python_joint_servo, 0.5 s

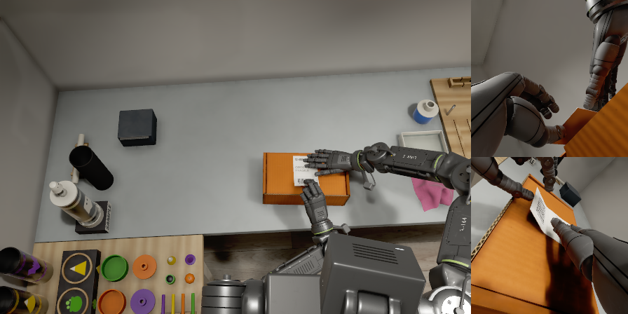R joints 88 29 -135 81 -3 18 83, 522 -80 859, 2 14 -99, 26 95 14, 26, tips 47 87 63, 22 121 81, 4 130 84, -15 122 82, -34 103 71. L joints 5 -1 -58 79 75 81 -86, 457 -2 916, 86 39 -33, -34 -4 -94, 17, tips 13 -23 105, 19 -53 105, 5 -53 106, -8 -34 55, -18 -33 50. Torso joints 791. Base. Camera -1 148 2113, 42 6 -91, 4 -100 -5
right.servo_j([1.544, 0.505, -2.348, 1.414, -0.045, 0.322, 1.443])
right.gripper.move(0.026)
right.move_thumb(0.047, 0.087, 0.063)
right.move_index(0.022, 0.121, 0.081)
right.move_middle(0.004, 0.130, 0.084)
right.move_ring(-0.015, 0.122, 0.082)
right.move_little(-0.034, 0.103, 0.071)
left.servo_j([0.093, -0.023, -1.017, 1.387, 1.308, 1.416, -1.499])
left.gripper.move(0.017)
left.move_thumb(0.013, -0.023, 0.105)
left.move_index(0.019, -0.053, 0.105)
left.move_middle(0.005, -0.053, 0.106)
left.move_ring(-0.008, -0.034, 0.055)
left.move_little(-0.018, -0.033, 0.050)
torso.move(0.791)
base.move(0.000, 0.000, 0.000)

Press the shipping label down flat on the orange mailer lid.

right.servo_j([1.558, 0.474, -2.385, 1.399, -0.043, 0.325, 1.475])
right.gripper.move(0.011)
right.move_thumb(0.047, 0.087, 0.062)
right.move_index(0.023, 0.120, 0.082)
right.move_middle(0.003, 0.118, 0.095)
right.move_ring(-0.014, 0.114, 0.090)
right.move_little(-0.033, 0.104, 0.071)
left.servo_j([-0.020, -0.025, -0.981, 1.480, 1.211, 1.382, -1.526])
left.gripper.move(0.016)
left.move_thumb(0.013, -0.024, 0.105)
left.move_little(-0.017, -0.033, 0.049)
torso.move(0.790)
